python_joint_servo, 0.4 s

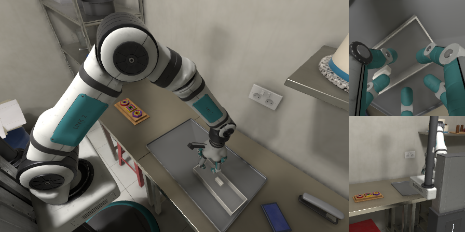R joints 22 35 107 1 38 -17, 539 -187 923, 0 1 -100, 99 -11 0, 50, tips 0 -33 147, 31 -10 146, 19 26 146, -19 27 146, -31 -10 146. Torso joints 737. Base. Camera 140 -377 1595, 49 54 -69, 76 -65 3
arm.servo_j([0.380, 0.613, 1.868, 0.020, 0.665, -0.288])
arm.gripper.move(0.050)
arm.move_thumb(0.000, -0.033, 0.147)
arm.move_index(0.031, -0.010, 0.146)
arm.move_middle(0.019, 0.026, 0.146)
arm.move_ring(-0.019, 0.027, 0.146)
arm.move_little(-0.031, -0.010, 0.146)
torso.move(0.737)
base.move(0.000, 0.000, 0.000)

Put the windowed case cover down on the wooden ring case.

arm.servo_j([0.492, 0.736, 1.743, 0.008, 0.658, -0.404])
arm.move_thumb(0.000, -0.033, 0.146)
arm.move_index(0.032, -0.010, 0.147)
arm.move_middle(0.019, 0.027, 0.146)
arm.move_little(-0.032, -0.011, 0.146)
